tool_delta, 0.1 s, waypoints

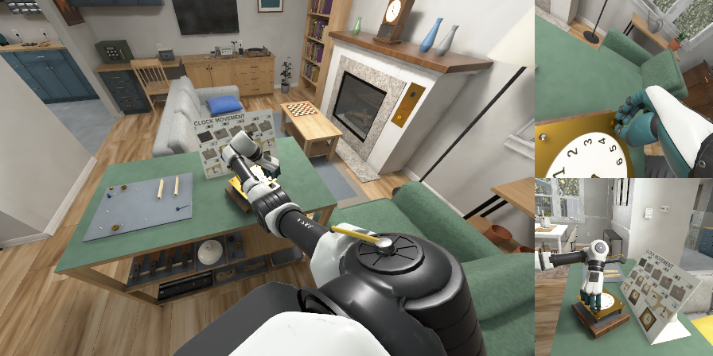R 12 586 579, 0 100 0, 100 0 1, 6, tips 15 36 124, 24 57 125, 6 58 125, -10 40 66, -21 39 60. Base. Head -35 46. Camera 698, 0 72 69, 100 0 0

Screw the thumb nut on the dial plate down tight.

R500504502500500465526t500486500i500514500m500513500r500500500l499500500 B500500500
